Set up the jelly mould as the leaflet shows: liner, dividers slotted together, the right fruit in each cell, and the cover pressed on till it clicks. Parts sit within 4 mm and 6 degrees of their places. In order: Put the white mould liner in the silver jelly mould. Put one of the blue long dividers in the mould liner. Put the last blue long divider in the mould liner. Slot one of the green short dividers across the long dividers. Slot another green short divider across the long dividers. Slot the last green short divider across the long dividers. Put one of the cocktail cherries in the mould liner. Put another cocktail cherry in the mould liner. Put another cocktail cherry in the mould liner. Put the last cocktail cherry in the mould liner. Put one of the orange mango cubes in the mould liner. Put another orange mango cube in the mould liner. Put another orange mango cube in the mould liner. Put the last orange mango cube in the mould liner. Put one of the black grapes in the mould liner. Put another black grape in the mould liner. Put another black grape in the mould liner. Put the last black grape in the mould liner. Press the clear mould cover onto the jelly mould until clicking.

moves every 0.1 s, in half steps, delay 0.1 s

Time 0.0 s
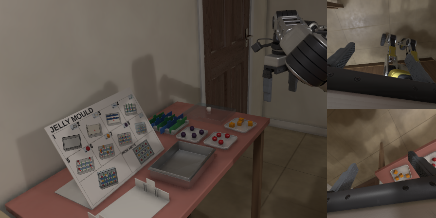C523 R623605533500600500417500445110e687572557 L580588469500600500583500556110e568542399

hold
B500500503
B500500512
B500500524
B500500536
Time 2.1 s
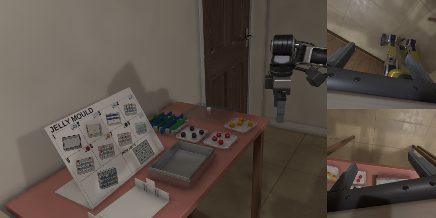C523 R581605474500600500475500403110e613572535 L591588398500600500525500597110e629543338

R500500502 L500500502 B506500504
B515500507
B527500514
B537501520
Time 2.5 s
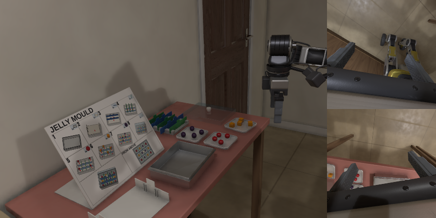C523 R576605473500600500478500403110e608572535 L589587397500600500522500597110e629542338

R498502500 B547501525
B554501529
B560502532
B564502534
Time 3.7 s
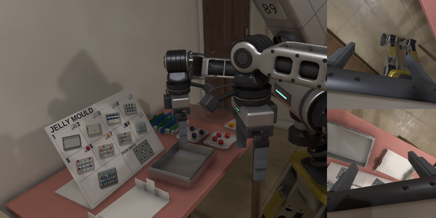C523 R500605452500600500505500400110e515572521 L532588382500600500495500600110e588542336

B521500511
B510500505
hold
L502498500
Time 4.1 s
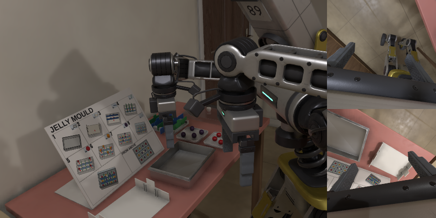C523 R492605448500600500508500400110e503572517 L527588380500600500492500600110e582542335

hold
hold
hold
hold
R493514505500506500460e501496506
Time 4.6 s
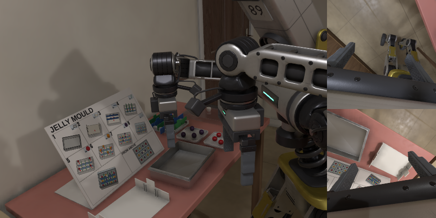C523 R493605449500600500507500400110e503572517 L527587380500600500492500600110e583542335

R484534509500516500460e503490517
R471564517500534500460e505492529
R457588525500550500500e503518531
R448604529500562500500e500540524
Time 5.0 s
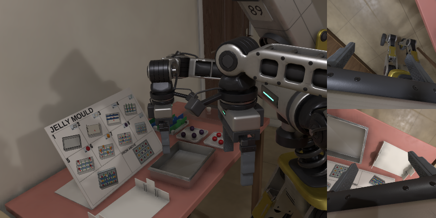C523 R489613451500600500494500400110e504571520 L527587380500600500492500600110e583542335

R446610529500566500460
R452600528500560502460
R459586523500550502469
R471560517500532502500
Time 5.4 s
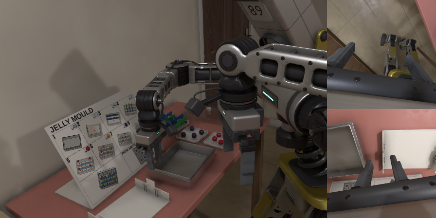C523 R478635457500600500450500414030e504580524 L527588380500600500492500600110e583542335

R482536509500516500500
R491514505500506500500
hold
R500500500
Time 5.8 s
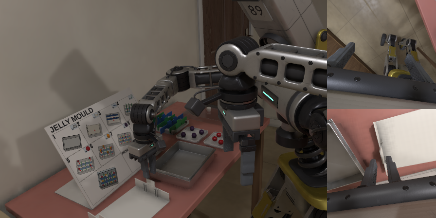C523 R474644459500600500436500423022e504585525 L527587380500600500492500600110e583542335

hold
R500502500
R500514500
R500528500
R500534500
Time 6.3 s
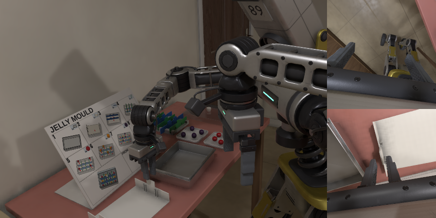C523 R474647459500600500436500423022e504586525 L527587380500600500492500600110e583542335

R500532500498500502500
R500520500
R500506500500500500500
hold
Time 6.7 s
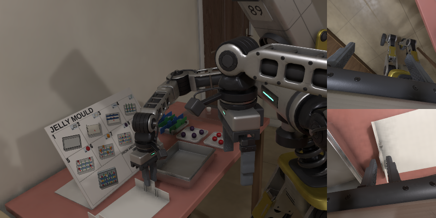C523 R474652460500600499436499423022e504589525 L527587380500600500492500600110e583542335

R500500500500500500478
R500500500
hold
hold
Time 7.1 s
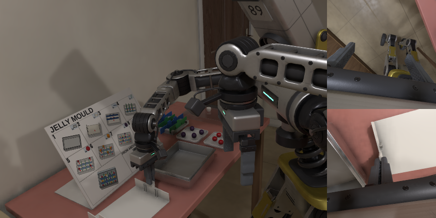C523 R474652459500600500436499423003e504589525 L527587380500600500492500600110e583542335

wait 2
R500486500
R500466500
R500438500
R503420505
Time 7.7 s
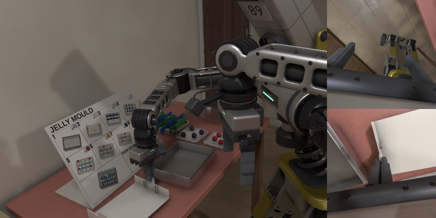C523 R474647459500600500436500423003e504587525 L527588380500600500492500600110e583542335

R524426525500498500500
R548448549500496500500
R561474568500494500500
R568490573500494500500
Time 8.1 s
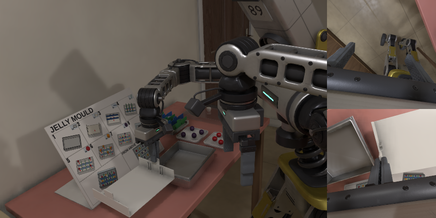C523 R481634467499600500438499421003e506580532 L527588380500600500492500600110e583542335

R570498573500494500500
R570500573500494498500
R570502575500494498500
R570502575500494500500
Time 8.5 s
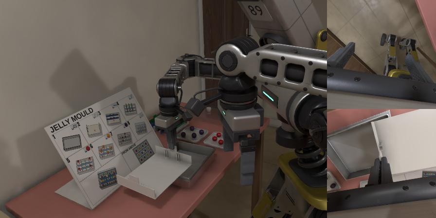C523 R496633483500600500442500419003e514580550 L527587380500600500492500600110e583542335

R570502573500494500500
R570502573500494498500
R565504568500494498500
R557506559
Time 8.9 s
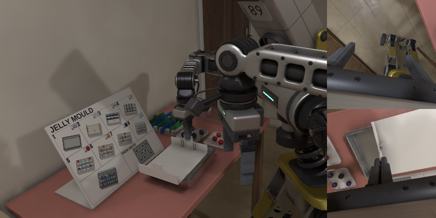C523 R511633499499600500446500416003e528580567 L527587380500600500492500600110e583542335

R539508542500498500500
R522508524500498500500
R510506510
hold
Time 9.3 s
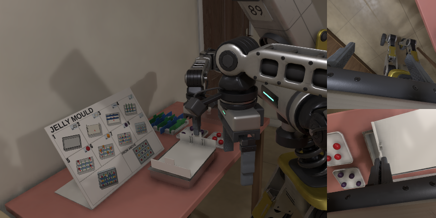C523 R518635507500600500447500415003e540581575 L527587380500600500492500600110e583542335

R500500500498500500500
R500500500
hold
R500500502
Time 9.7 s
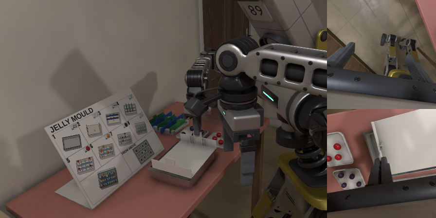C523 R518635507500600500447500415003e541581575 L527587380500600500492500600110e583542335

R496502520502500502500
R494506535505500505500
R495510540505500505500
R494510533504500503500
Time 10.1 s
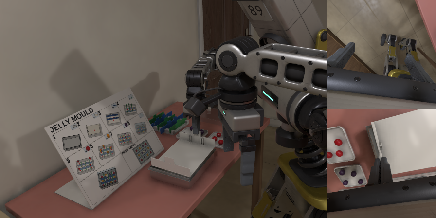C523 R517636512498600502447501415003e545582577 L527587380500600500492500600110e583542335

R496506520
hold
R500500500
hold
hold
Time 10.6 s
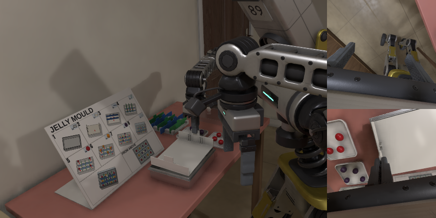C523 R517637515497600503447501415003e549582579 L527587380500600500492500600110e583542335

R500504500500500502500
R500508498
R501506496
R501504494500500500500
R501504496
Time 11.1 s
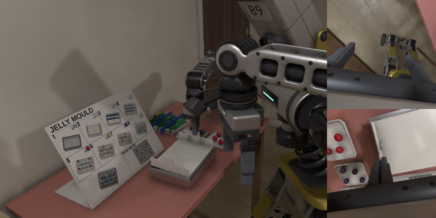C523 R517639515497600503447501415003e549582579 L527587380500600500492500600110e583542335

R500508498498498500500
R502510500496498497500
R502512502494500497500
R502512502494500497500
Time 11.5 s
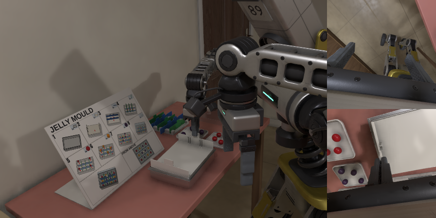C523 R517640515497600503447501415003e548583579 L527587380500600500492500600110e583542335

R502510500494500499500
R502510500
R502510500496500497500
R500512500
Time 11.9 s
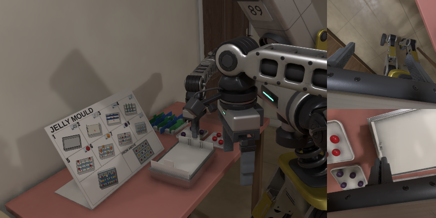C523 R517643515498600500447499415003e550583580 L527587380500600500492500600110e583542335

R500512500
R500510500
R500510498
R500510498
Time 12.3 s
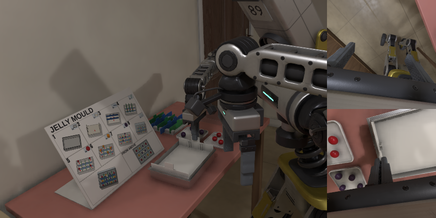C523 R517645516499600499447499415003e550584580 L527587380500600500492500600110e583542335

R502510500
R502510500
R502510500
R500510498
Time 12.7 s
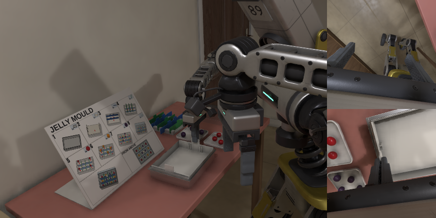C523 R517647516499600499447499415003e550584580 L527587380500600500492500600110e583542335

R500512498
R500512500
R502510500e500496500
R502508500
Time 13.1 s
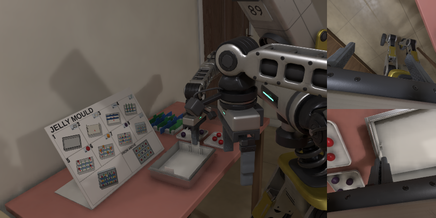C523 R517650515499600499447499415003e550585579 L527587380500600500492500600110e583542335

R500506500
R500500500 L500500500
hold
hold
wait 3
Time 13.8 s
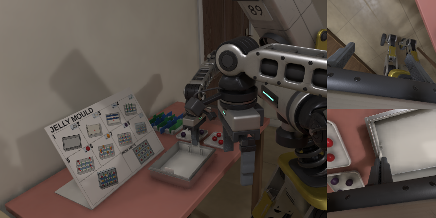C523 R517651516499600499447499415003e550585579 L527587380500600500492500600110e583542335

R502500500500500500513
hold
hold
R500488500
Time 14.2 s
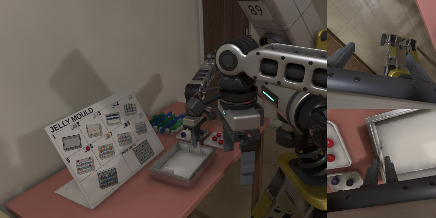C523 R517651516499600499447499415016e550585579 L527587380500600500492500600110e583542335

R500472502502502502503
R487466526502520502500
R473468558500542500500
R463478583498562500500
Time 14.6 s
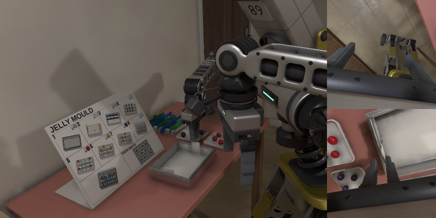C523 R515645519498600500439499421019e552583580 L527587380500600500492500600110e583542335

R461490595498572500500
R458498598500576500500
R458500598500576498500
R458500598500576500500
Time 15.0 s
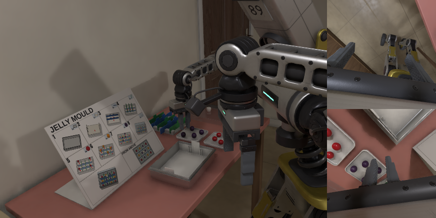C523 R506643540499600499407499464019e564581583 L527587380500600500492500600110e583542335

R458500598500576500500
R458500598502576500500
R458500596502576500500
R462504587500570500500
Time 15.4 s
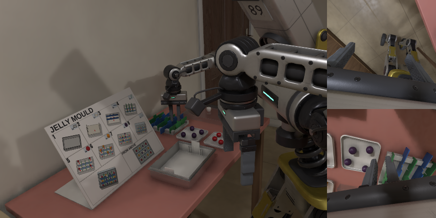C523 R497643561499600500402499521019e566581584 L527587380500600500492500600110e583542335

R466510575500560500500
R476516553502540500500
R485518530502520500500
R493514515
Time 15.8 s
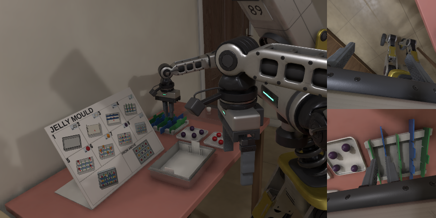C523 R491645576500600500418500557019e563582583 L527587380500600500492500600110e583542335

hold
hold
hold
R494514499500500498500
R492528499
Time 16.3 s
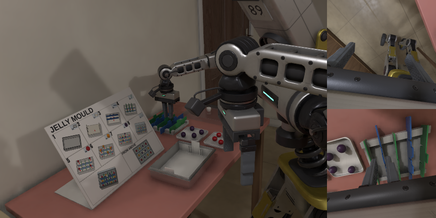C523 R490647577499600500418499558019e562582583 L527587380500600500492500600110e583542335

R494538499
R498538500
R500532500
R500522500
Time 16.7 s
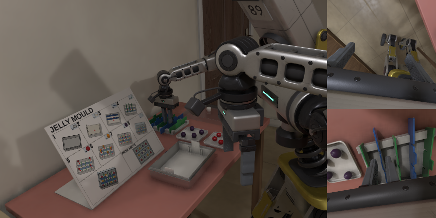C523 R489654577500600500418500558019e559583582 L527587380500600500492500600110e583542335

R500510500
hold
hold
R500500500500500500482
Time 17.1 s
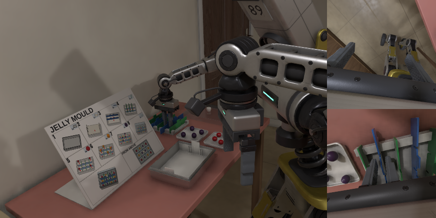C523 R489657577500600500418500558019e559584582 L527587380500600500492500600110e583542335

hold
hold
hold
hold
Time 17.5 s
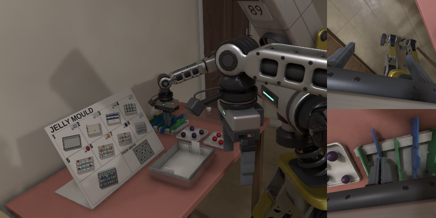C523 R489657577500600500418500558002e559584582 L527587380500600500492500600110e583542335

hold
R500490500
R500478500
R500462500
R501450494
R499442469
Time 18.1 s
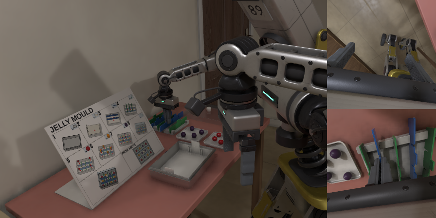C523 R489652577500600500418500558002e560583582 L527587380500600500492500600110e583542335

R500442441500498500500
R501460415
R501482401e477494494 Le500500500
R503496395500498500500
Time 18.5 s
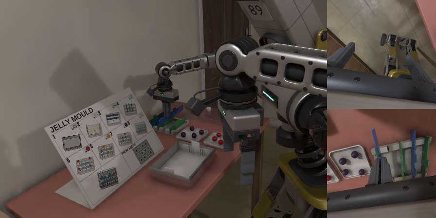C523 R489641565500600501418499557002e559582582 L527587380500600500492500600110e583542335

R503498395
R503500393498498498500
R501500392
R503500395500498500500
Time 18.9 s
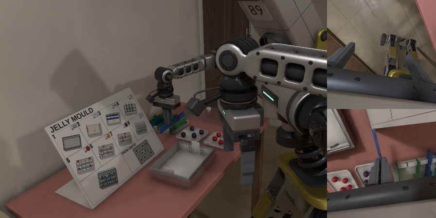C523 R490640542500600501417500556002e551582580 L527587380500600500492500600110e583542335

R503500395500496500500
R503500395e433498464
R503500395
R501500394500498502500
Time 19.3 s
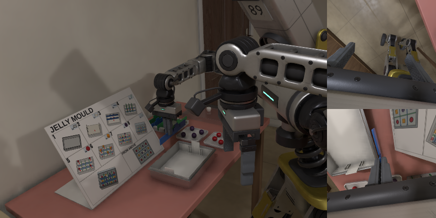C523 R491640519501600501416500554002e537583573 L527587380500600500492500600110e583542335

R503502395
R501502403498498500500
R501502415498498500500
R501502437
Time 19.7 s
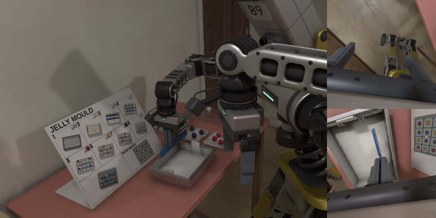C523 R491640496500600501415500553002e522584561 L527587380500600500492500600110e583542335

R501502462
R501502484
hold
R500500500
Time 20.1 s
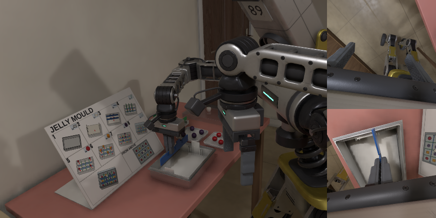C523 R491641487500600501415500553002e517585554 L527587380500600500492500600110e583542335

hold
R502502502
R506518511498500502500
R513532521495498503500
R509528516
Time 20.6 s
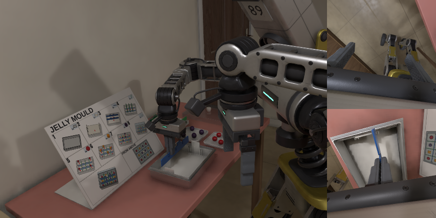C523 R492644488499600499415500553002e518585555 L527587380500600500492500600110e583542335

R503518507498500500500
hold
hold
hold
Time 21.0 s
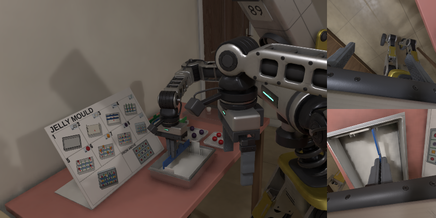C523 R493647490499600498415500553002e520587558 L527587380500600500492500600110e583542335

R500502498
R500506498500500502500
R502508500
R502506502
R502506502
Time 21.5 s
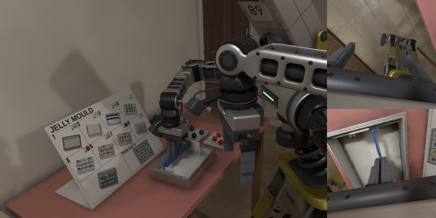C523 R493648490498600498415500553002e520588558 L527587380500600500492500600110e583542335

R500508502
R500510502502500498500
R500510500
R500510498502500498500e495496495
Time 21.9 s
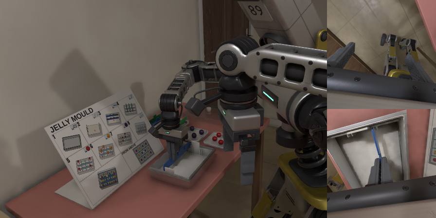C523 R493650490499600499415500553002e520588558 L527587380500600500492500600110e583542335

R500512498504500499500
R500510500
R500510500502500498500
R500512500500500498500
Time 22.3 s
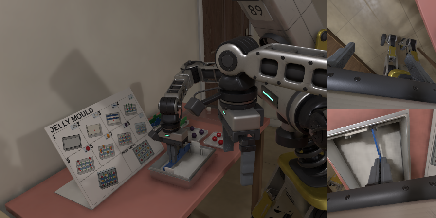C523 R493652490499600501415499553002e519588557 L527587380500600500492500600110e583542335

R500512500
R500512500
R500510500
R500510500
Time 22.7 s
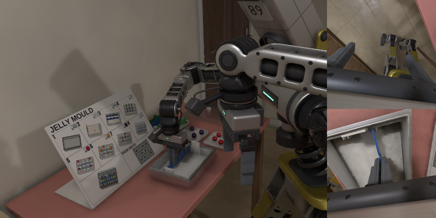C523 R493655490500600501415500553002e519589556 L527587380500600500492500600110e583542335

R500510500
R500510500
R500508500
hold
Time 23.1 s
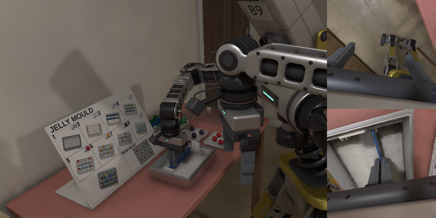C523 R493656490500600501415499553002e519590556 L527587380500600500492500600110e583542335

R500500500
hold
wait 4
R500500500500500500513
hold
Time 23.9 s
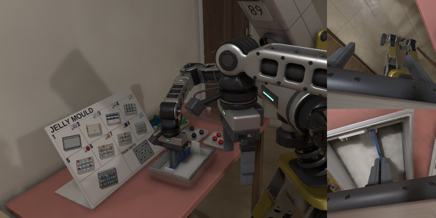C523 R493656490500600501415500553002e519590556 L527587380500600500492500600110e583542335

hold
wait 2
R500492500
R500478500
R500458500
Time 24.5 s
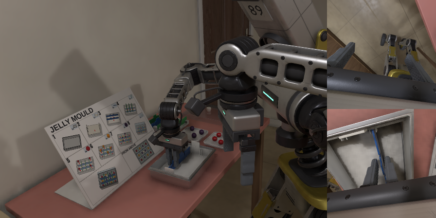C523 R493656490500600501415500553015e519590556 L527587380500600500492500600110e583542335

R501446506500500500503
R505450540
R511462575500502500500
R515480596
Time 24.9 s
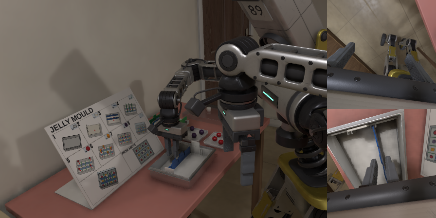C523 R494646493500600501415499553018e521586560 L527587380500600500492500600110e583542335

R516494602
R514500604500502498500
R510500603
R502500604500502500500
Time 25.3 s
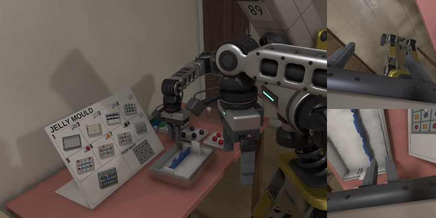C523 R497643515500600500416500554018e539584574 L527587380500600500492500600110e583542335

R496500605
R489500606
R486500603500502498500
R478500602
